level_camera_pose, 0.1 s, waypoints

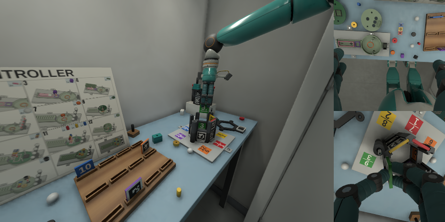R 170 146 467, -4 99 -13, -30 -13 -95, 0, tips 0 -7 144, 12 9 146, -12 9 146. L -312 -32 40, 0 100 0, 74 0 67, 126, tips 0 75 145, 12 -74 147, -12 -74 147. Base. Head -42 21. Camera 289, 0 36 93, 100 0 0
R542536367496599487470487405000t500500500i500500500m500500500 L422492260500600500574500567126t500500500i500500500m500500500 B500500500 E500500

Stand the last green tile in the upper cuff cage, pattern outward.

R542540367496599487470487406000t500528481i500476487m500476487 E502499
